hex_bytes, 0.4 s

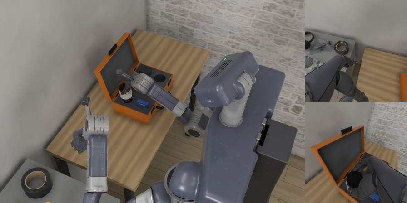R -111 1321 1183, -47 88 10, 20 0 98, 49, tips 15 14 124, 24 76 126, 7 79 125, -10 42 56, -22 42 51. L -212 1184 816, 28 81 52, 90 -40 14, 96, tips 15 12 123, 21 -106 124, 4 -106 125, -13 -107 122, -28 -104 102. Base. Camera 2324, 1 77 64, 100 -1 0

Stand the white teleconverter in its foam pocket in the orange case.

5E5BAA69E77778D906A52800800800800800800800800800800800800800800800800800800800800800000800800800800800800800800800800800800800800800800800800
